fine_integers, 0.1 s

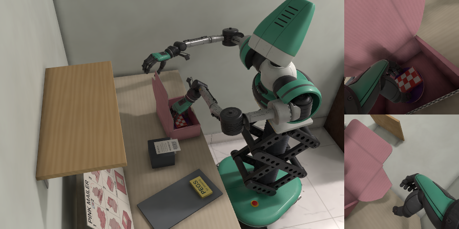R 599 -330 199, 58 27 -77, 69 33 64, 61, tips 14 9 124, 21 85 125, 4 85 125, -13 85 121, -27 87 110. L 499 -122 38, 0 0 -100, -99 -11 0, 65, tips 15 -6 124, 21 -87 126, 4 -86 125, -12 -87 122, -27 -89 109. Base. Camera 830 1180 1285, -16 -72 -67, -98 22 0
59896,-33017,19924,14156,22366,8041,6068,1449,904,12433,2141,8463,12500,407,8482,12503,-1281,8526,12134,-2744,8726,10963,49923,-12186,3841,23348,-20981,-21,6533,1517,-627,12445,2056,-8684,12560,370,-8636,12523,-1231,-8705,12152,-2719,-8950,10908,0,0,0

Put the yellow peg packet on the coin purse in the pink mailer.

59895,-33006,19935,14150,22360,8041,6078,1455,908,12434,2137,8420,12496,410,8499,12506,-1278,8544,12135,-2753,8719,10966,49879,-12119,6938,23395,-20930,-21,6978,1517,-427,12445,2056,-8984,12560,370,-8936,12523,-1231,-9005,12152,-2719,-9250,10808,1,0,1
